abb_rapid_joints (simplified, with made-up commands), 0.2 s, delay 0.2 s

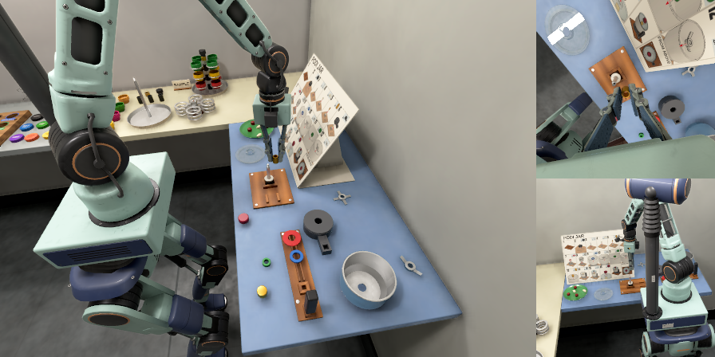R joints -34 22 -9 121 5 37 -53, 399 177 946, 1 0 -100, 97 -25 1, 17. Torso joints 387. Base. Camera 320 -415 1435, 6 71 -70, 99 -14 -5
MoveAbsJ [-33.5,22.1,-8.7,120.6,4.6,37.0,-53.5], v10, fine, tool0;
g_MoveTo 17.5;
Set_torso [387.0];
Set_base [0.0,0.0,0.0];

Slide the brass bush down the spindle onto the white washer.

MoveAbsJ [-36.3,22.3,-7.6,122.9,4.7,34.7,-50.0], v60, fine, tool0;
g_MoveTo 12.6;
Set_base [-0.1,0.0,0.0];
